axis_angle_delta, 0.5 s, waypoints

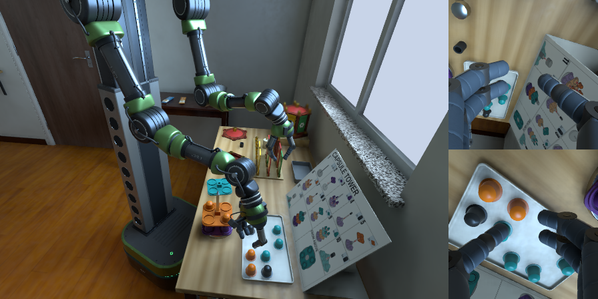R 639 -219 95, -1 0 -100, -93 36 1, 31, tips 0 -25 146, 12 23 147, -12 24 147. L 592 126 203, 13 -17 -98, 79 61 0, 30, tips 0 24 146, 12 -23 146, -12 -23 147. Base. Camera 809 -675 722, -44 73 -53, 85 53 3

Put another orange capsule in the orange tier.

right position: 1.2 0.2 -6.5; rotation: -0.08 -0.30 0.95 1.9; gripper: 3.1; thumb: 0.0 0.0 0.0; index: 0.0 0.0 0.0; middle: 0.0 0.0 0.0
left position: 0.0 0.0 0.0; gripper: 3.0; thumb: 0.0 0.0 0.0; index: 0.0 0.0 0.0; middle: 0.0 0.0 0.0
base: 0.0 0.0 0.0
